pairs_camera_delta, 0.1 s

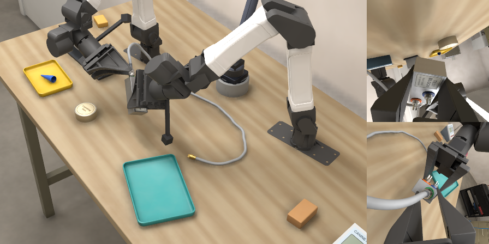R -149 -145 1505, 64 74 -21, -10 -19 -98, 31. L -126 -42 1490, -64 0 76, -76 -3 -64, 45. Camera 1013, 1 -76 -65

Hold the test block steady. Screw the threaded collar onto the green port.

R: position x=+0 y=+0 z=-1 rotation rx=-2.4 ry=-21.3 rz=+4.2 | L: rotation rx=+0.0 ry=+0.0 rz=+0.0 grip=-10
